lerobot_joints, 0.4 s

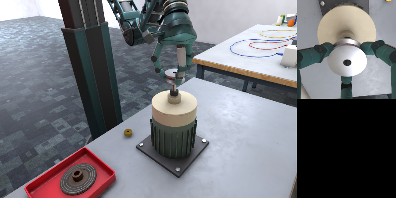R joints 24 42 93 -15 -98 -164, 552 -240 1003, 0 0 -100, -69 73 0, 47, tips 0 -31 152, 28 16 152, -28 16 152. Torso joints 666. Base. Camera 774 -670 1224, -51 68 -53, 82 57 -5
{"j1.pos": 23.9, "j2.pos": 42.3, "j3.pos": 93.3, "j4.pos": -14.8, "j5.pos": -97.8, "j6.pos": -164.3, "grip.pos": 32, "thumb_x.pos": 0.0, "thumb_y.pos": -30.7, "thumb_z.pos": 152.4, "index_x.pos": 27.9, "index_y.pos": 16.1, "index_z.pos": 152.2, "middle_x.pos": -27.8, "middle_y.pos": 16.0, "middle_z.pos": 152.4, "t1.pos": 666.0, "forward.pos": 0.0, "left.pos": 0.0, "turn_left.pos": 0.0}

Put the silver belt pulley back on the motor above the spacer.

{"j1.pos": 23.9, "j2.pos": 39.1, "j3.pos": 91.5, "j4.pos": -14.6, "j5.pos": -92.8, "j6.pos": -163.0, "grip.pos": 22, "thumb_x.pos": 0.0, "thumb_y.pos": -17.1, "thumb_z.pos": 147.7, "index_x.pos": 12.9, "index_y.pos": 6.1, "index_z.pos": 146.2, "middle_x.pos": -11.8, "middle_y.pos": 5.1, "middle_z.pos": 146.2, "t1.pos": 666.0, "forward.pos": -0.1, "left.pos": 0.0, "turn_left.pos": 0.0}
